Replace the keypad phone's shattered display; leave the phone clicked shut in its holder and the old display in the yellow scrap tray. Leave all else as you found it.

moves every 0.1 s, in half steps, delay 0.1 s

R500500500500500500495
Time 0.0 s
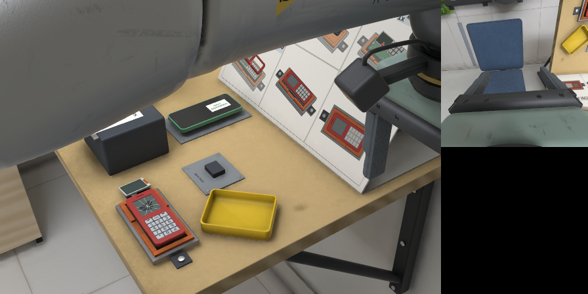C537 R538586336500600500448500585110e466524282

R490506509500496500500
R472516520500488500491
R450526535500476500500
R431536549500464500490
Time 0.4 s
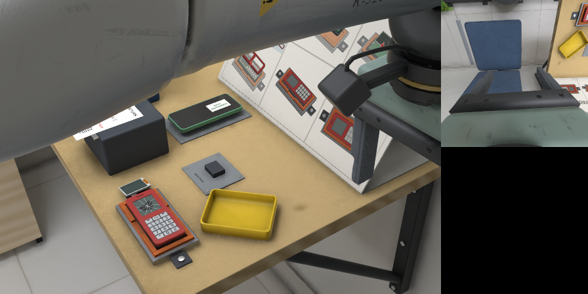C537 R534589340500600500442500582096e465523282

R421542557500452500500
R420544559500444500490
R420544559500440500500
R418544558500436500491
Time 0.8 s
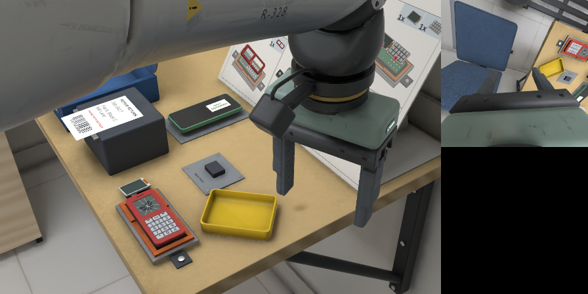C537 R516598352500600500416500554076e460522283

R418544558500434500500
R420542559500434500497
R420542559502436501500
R418540558502436501500
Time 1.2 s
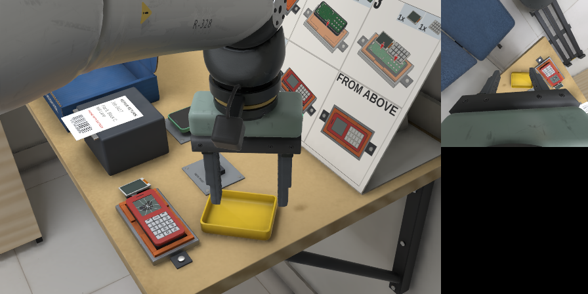C537 R498608366500600500400500505064e459523287

R418538558500440500500
R417538560500446500500
R417536560500456500500
R421532557500464500500
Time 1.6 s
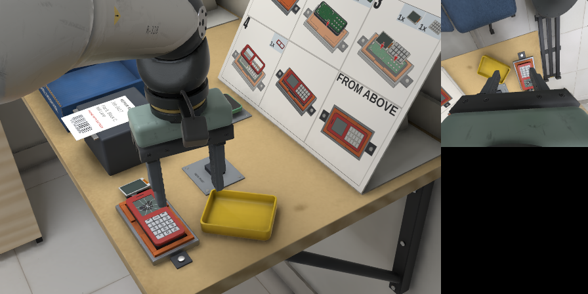C537 R480617379500600500408500462064e460526295

R434526548502476501500
R453518534
R469510521
R481506514
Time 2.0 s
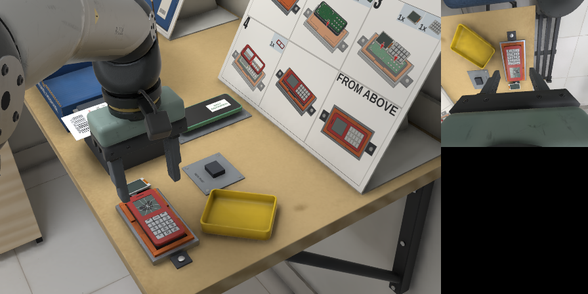C537 R467622389500600500414500449064e460530304

hold
R499500502
hold
hold
R501504498500500500492
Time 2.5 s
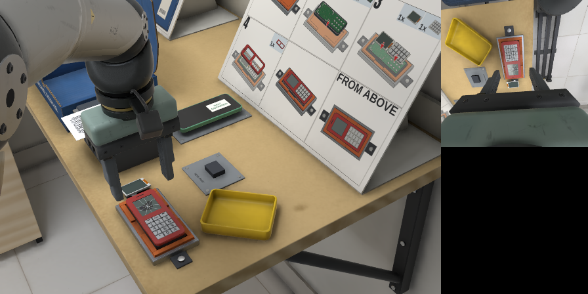C537 R465622390500600500414500449064e460531306

R507528499
R512552498
R510556498
R505546498500498500500
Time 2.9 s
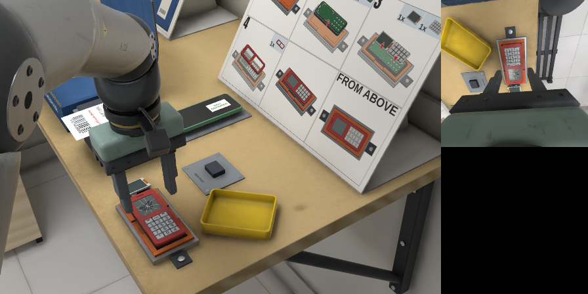C537 R466628390500600500414500449056e461532307

R502532501
R500520500
hold
hold
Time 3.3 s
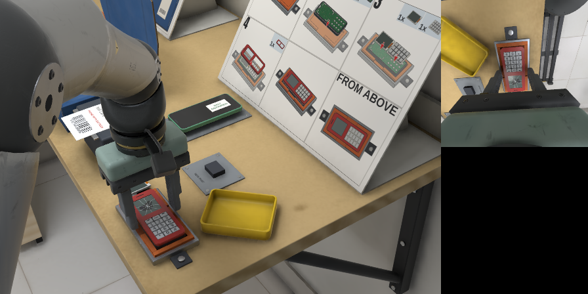C537 R467636389500600500415500448056e462534310

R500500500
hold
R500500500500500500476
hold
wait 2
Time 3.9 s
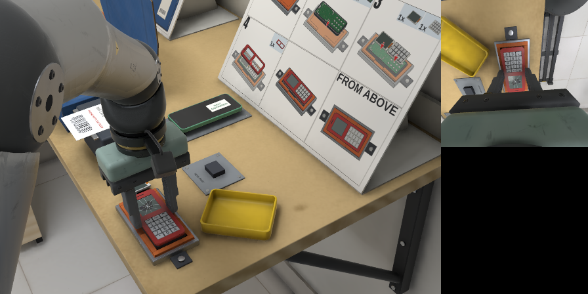C537 R467636389500600500415500448045e462534310

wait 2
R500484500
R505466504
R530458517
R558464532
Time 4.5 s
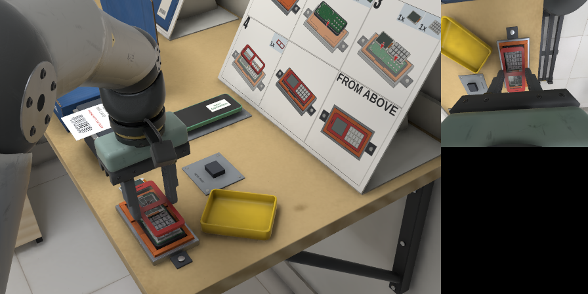C537 R467632390500600501415501448045e462533309

R578480542
R586494548
R590502550
R590504550
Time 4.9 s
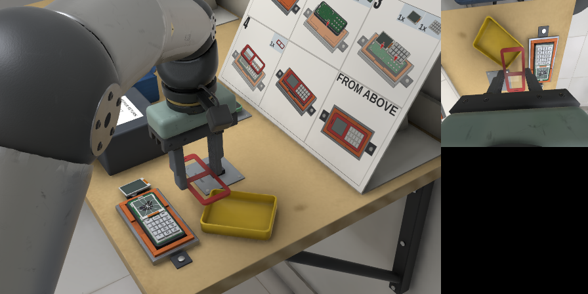C537 R483627399500600500414500448046e469539314

R591506552
R587510551
R572530540
R555552530
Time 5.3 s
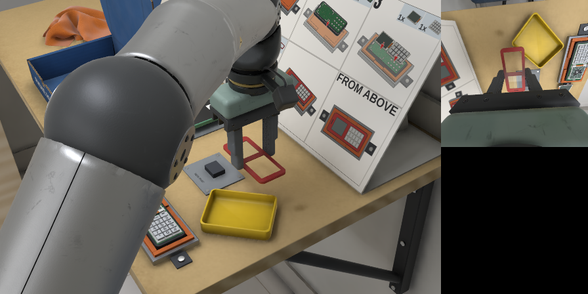C537 R506629411500600500414500448045e478553325

R530552517
R508540506
R500524500
R500516500
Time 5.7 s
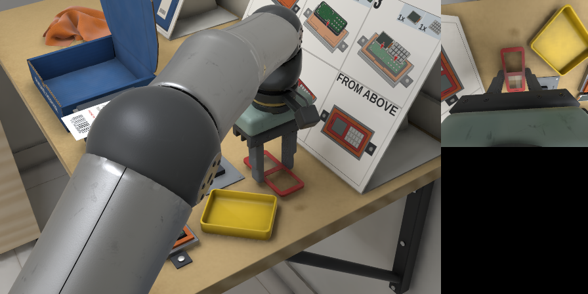C537 R511639414500600500414500448045e482562330

R498508499
hold
hold
hold
R500500500500500500510
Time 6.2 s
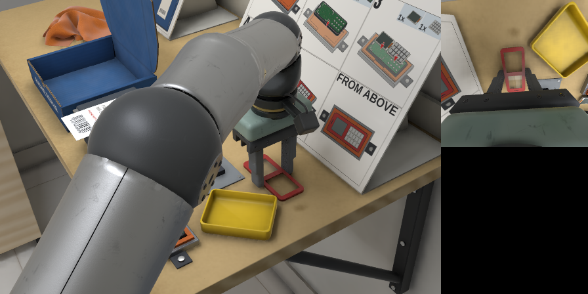C537 R511641414500600500414500448045e482562330

R500500500500500500509
hold
hold
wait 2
R500476500
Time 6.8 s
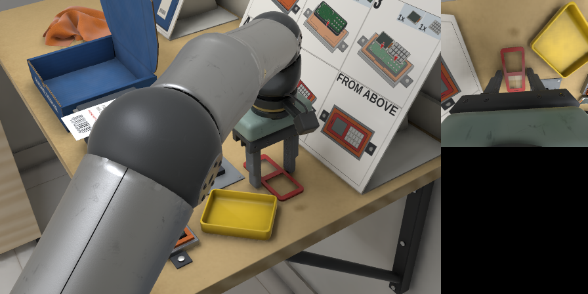C537 R511641414500600500414500448054e482562330

R494452498
R471442487
R444446478500500500489
R424464469
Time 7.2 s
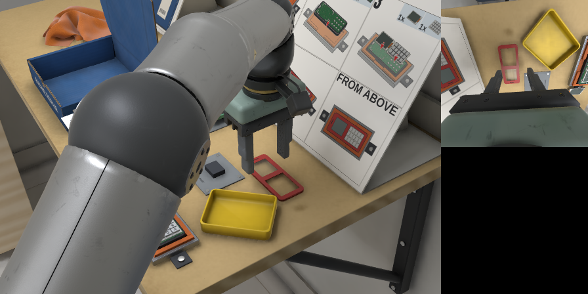C537 R508632412500600500415500448054e480557328

R414488463
R411500459
R408500460
R407500462
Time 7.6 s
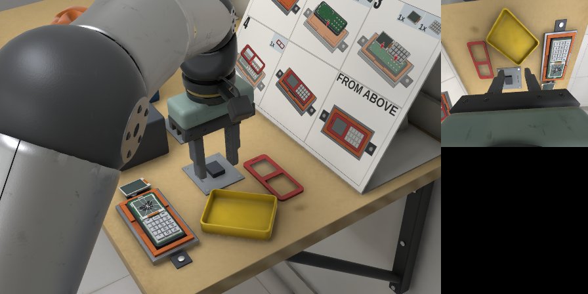C537 R490628405501600501414501448043e472544319

R410502461497500501500
R417512464
R432522471
R460530483
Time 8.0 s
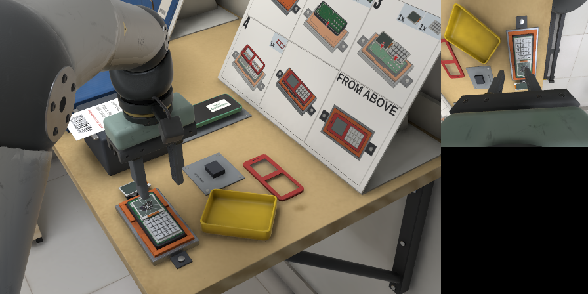C537 R468630396501600500414500448043e463536313

R483530493
R496524498
R498516499
hold
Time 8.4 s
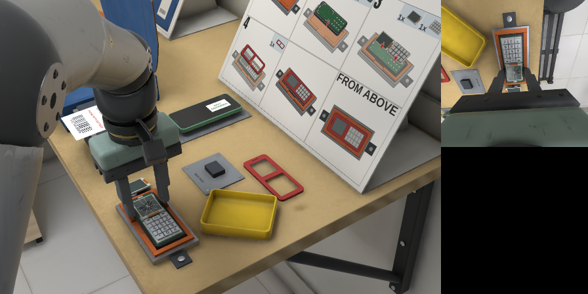C537 R464635394500600500414500448043e462536313

hold
hold
R502500501500500500483
hold
R500500500
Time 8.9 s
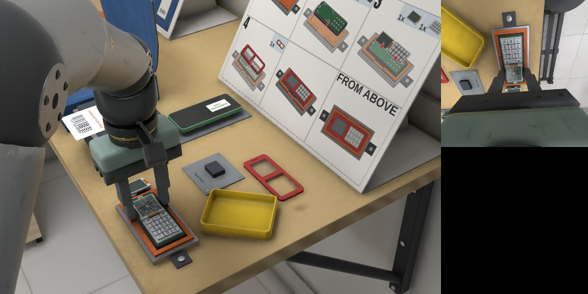C537 R464636394500600500414500448043e462536314

hold
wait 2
R500484500500500500490
R507466499
R538460497
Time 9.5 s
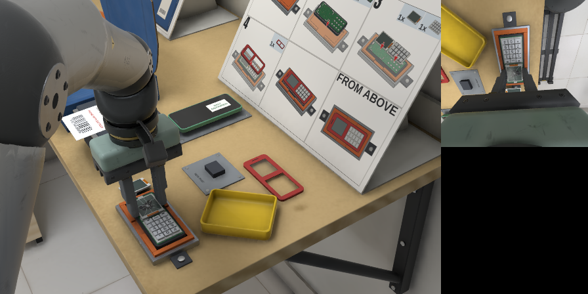C537 R464635394500600500414500448033e462536313

R572466494
R595482493
R602496492
R599502493
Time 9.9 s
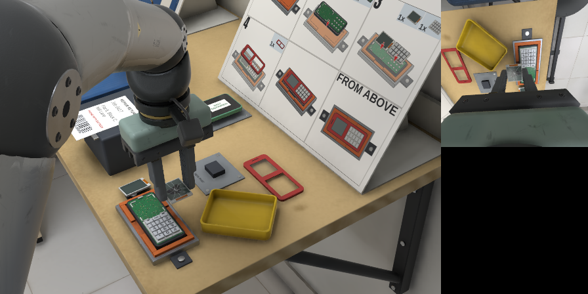C537 R478628393500600500415500448033e466535310

R587504494
R556512496
R528514497
R509508500
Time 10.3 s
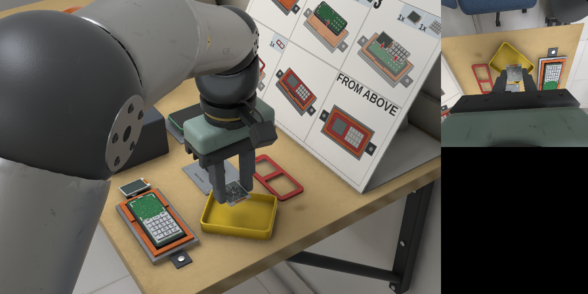C537 R496629391500600500414500448033e473538310

hold
hold
R500500500
R500504500
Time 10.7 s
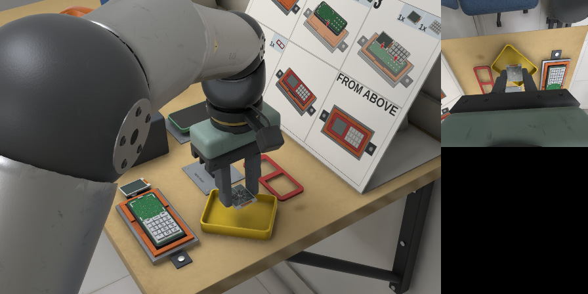C537 R498630391500600500414500448033e474539311

R500520500
R500538500
R500540500
R500530500
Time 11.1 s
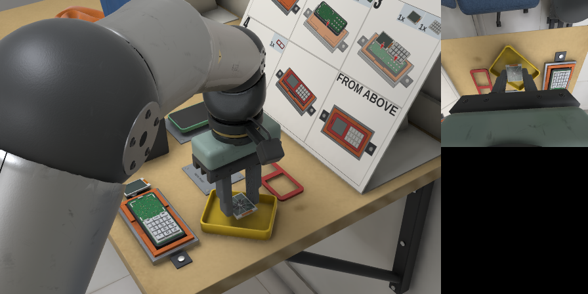C537 R498635391500600500415500448033e475540312

R500520500
R500514500
hold
hold
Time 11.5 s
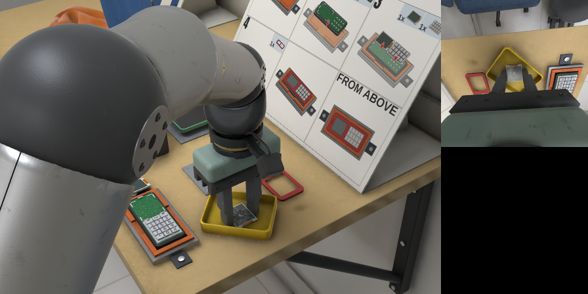C537 R498640391500600500414500448033e476541313

hold
R500500500500500500510
R500500500500500500506
hold
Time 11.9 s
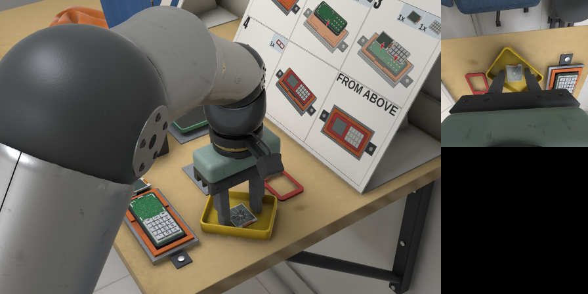C537 R498640391500600500414500448043e476541313

hold
hold
hold
R498476499
R492450503
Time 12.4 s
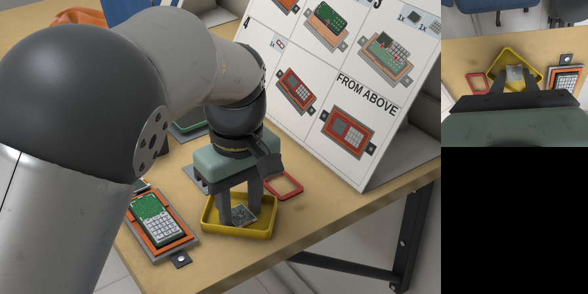C537 R498640391500600500414500448039e476541313

R467442516498500499500
R437452529496498498516
R419472537496498498500
R411492540496500498500
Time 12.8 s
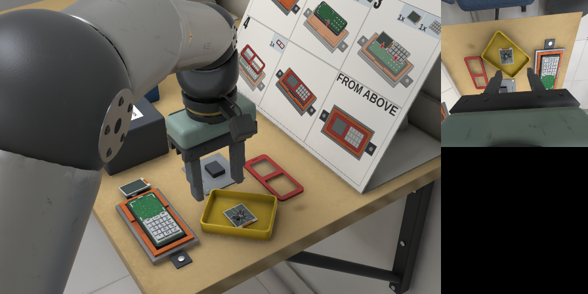C537 R488628396501600498415500447055e471539313

R407500543496500498500
R406500542497498497500
R413504541497498497500
R421508536496500498500
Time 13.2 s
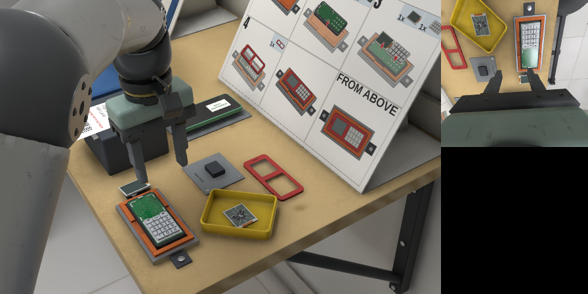C537 R467628405503600496415500447055e463541321

R444514524498500499500
R468520514
R488520508
R497514503
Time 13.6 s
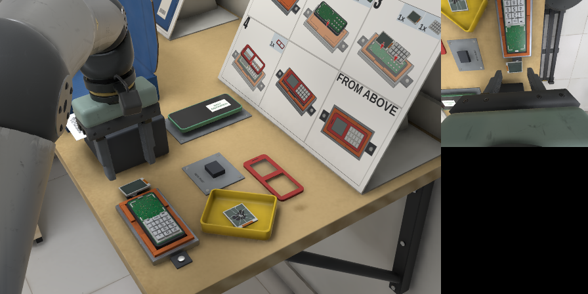C537 R457631410504600494415500447055e458546327

hold
R501502498
hold
hold
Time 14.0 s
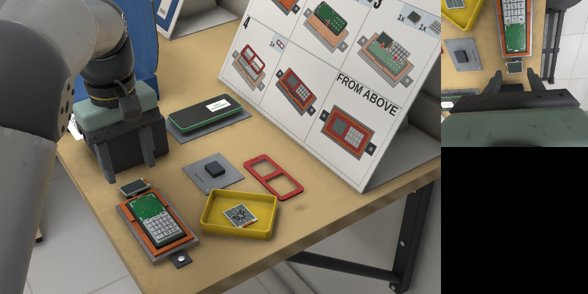C537 R457633410504600494415500447055e458546328

R500516500500500500496
R503532499
R503532499
R503522499500498500500
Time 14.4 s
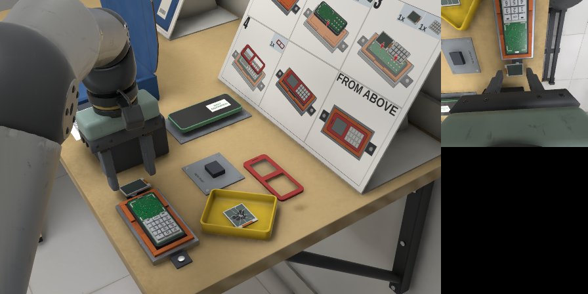C537 R457636410504600494415500447051e458547328

R500516500
R500510500
R500504500
hold
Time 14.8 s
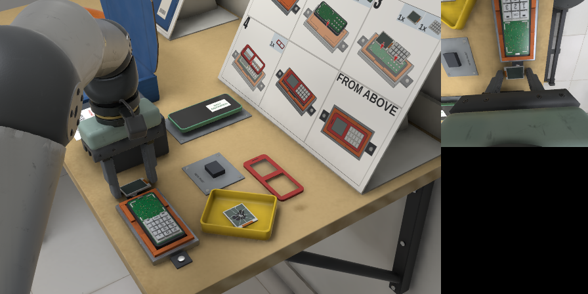C537 R457640410504600494416500446051e459548329

hold
R500500500500500500483
hold
hold
hold
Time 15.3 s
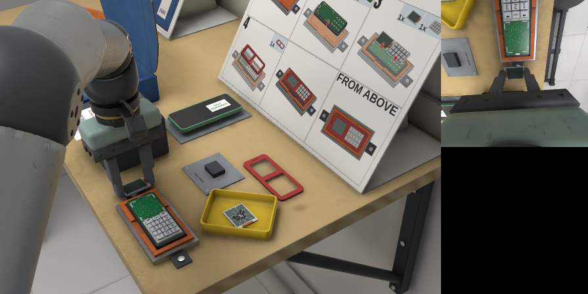C537 R457640410504600494416500446041e459548329

hold
R500500500500500500490
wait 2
R500486500500504500500
R507470503502508501500
R535468511508524501500
R566476518513542499500
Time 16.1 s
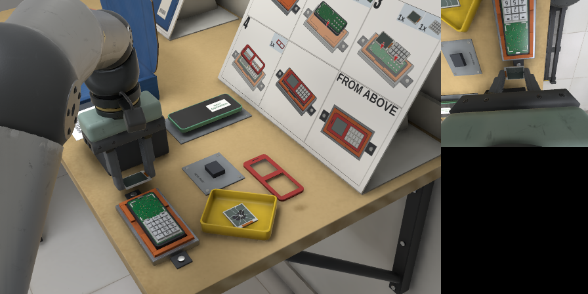C537 R458636411503600496413501451041e458547329

R587486520519556502500
R593496523521562502500
R593502523520558504500
R581504520515548505500
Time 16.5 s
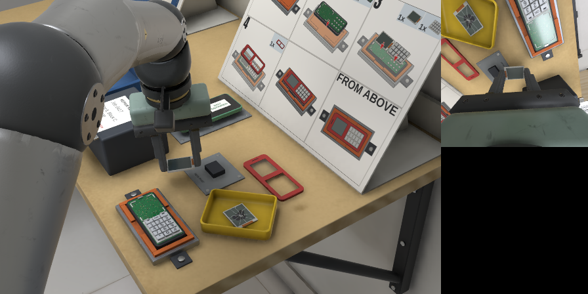C537 R478634415503600508400504492041e463546326

R558512512511532505500
R530520506506516502500
R512520503503506499500
R502514501
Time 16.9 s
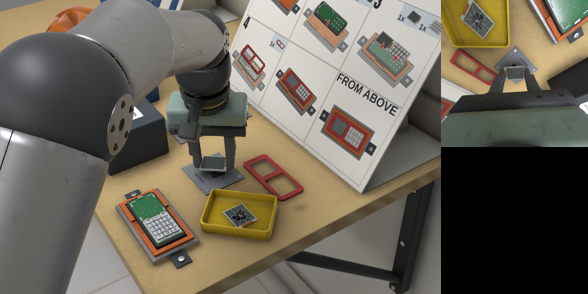C537 R488636417502599514401500513041e468548326

hold
R500502500
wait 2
R498500499500500500510
R498500499500500500508
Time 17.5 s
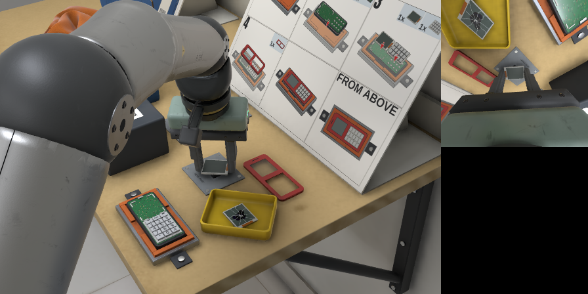C537 R489638418503599515401501514041e468549326

hold
hold
hold
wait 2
R500490500498490499500
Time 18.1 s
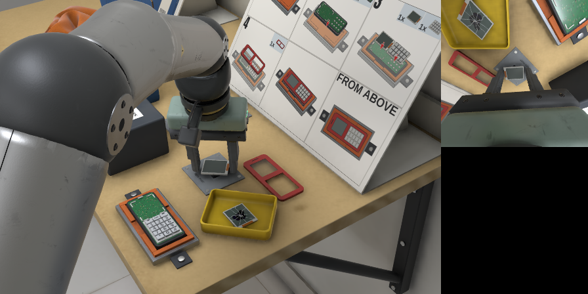C537 R489638418503599515401501514049e468548326

R500480500496474498500
R500482500493450495500
R500490500492430492500
R502494501491420492500
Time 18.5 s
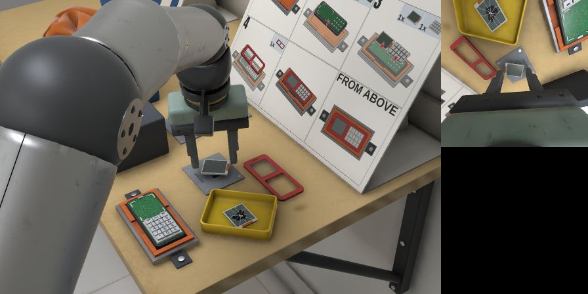C537 R488635418502599513400503492049e469549326

R501494503490420493494
R500496504492420494500
R500500504493418497500
R501504503492418499500
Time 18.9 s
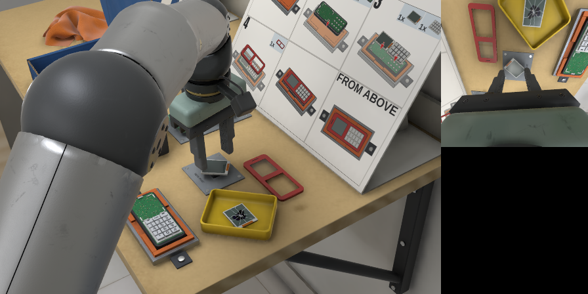C537 R488634418501600507424505435043e473553328

R502508501492422499500
R499512497494434499500
R501514498496448500500
R499516497498470499500
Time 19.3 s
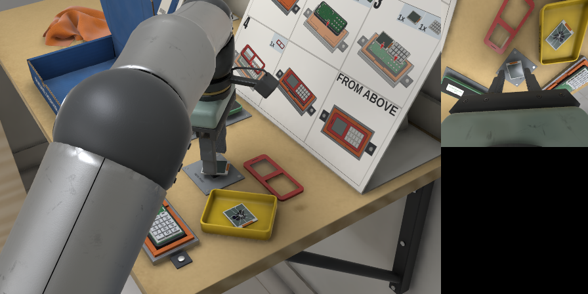C537 R489636418500600501477501403043e477558330

R499512497
hold
hold
R500500500
hold
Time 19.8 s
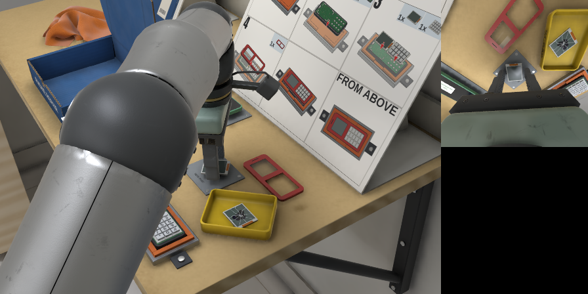C537 R489638418500600500485500401043e478559330

R500500500500500500492
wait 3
R500500500500500500497
hold
R500500500500500500490
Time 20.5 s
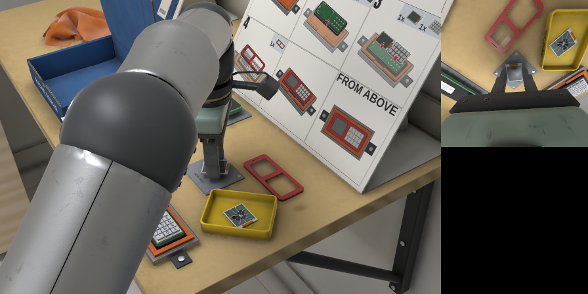C537 R489638418500600500485500401034e478559330

R500500500500500500490
R500500500500500500490
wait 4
R500482500
R495464496500506500500
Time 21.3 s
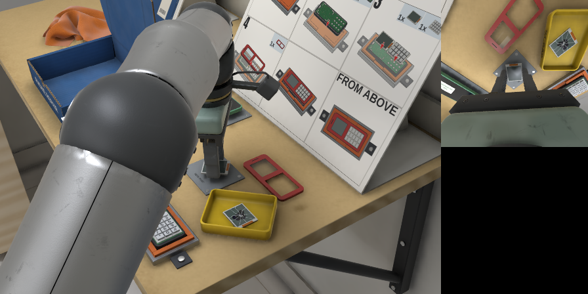C537 R489638418500600500485500401033e478559330

R475454476500528500500
R452458455498552499500
R434470436498570499500
R427492427499580502500
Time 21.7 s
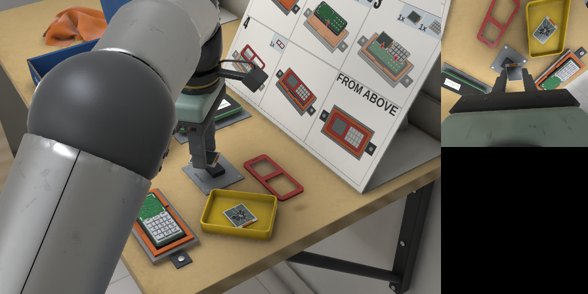C537 R483629413501600500465501406033e474550325

R429504428499578502500
R432512436499566502500
R454522456498542499500
R479528478498520499500
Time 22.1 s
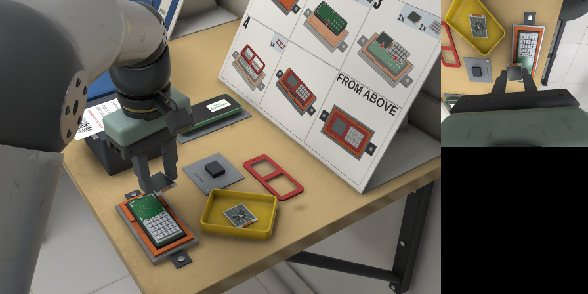C537 R467629397500600500420500441033e463536313

R492526492499508502500
R496516498
R500508500
hold
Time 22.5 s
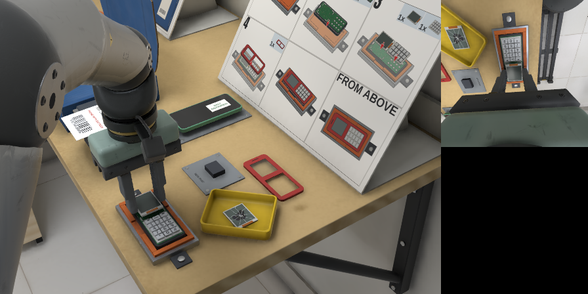C537 R464634394500600500414500449033e462536313

hold
hold
R501502503504500500500
R500504504507500499500
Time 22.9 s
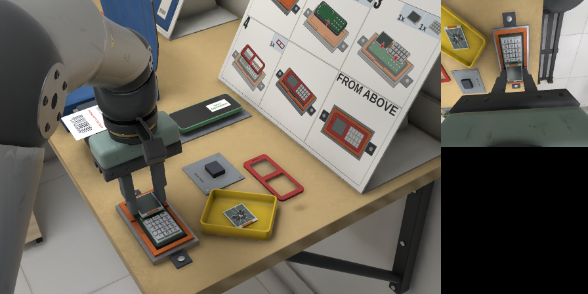C537 R464635394500600500414500449033e462536313

R500504504505500498500
R500504500
R499504497
R500502496
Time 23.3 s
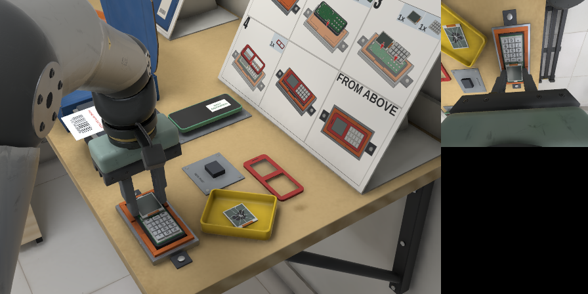C537 R464636395501600503414502449033e461535313

R500502496496500500500
R499504497493500501500
R499506497495500502500
hold
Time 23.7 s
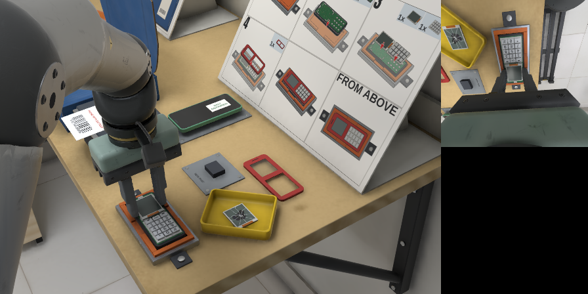C537 R464636394500600501414501449033e462536313

R499502497
R500502500
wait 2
R500502500500500500510
R500502500500500500508
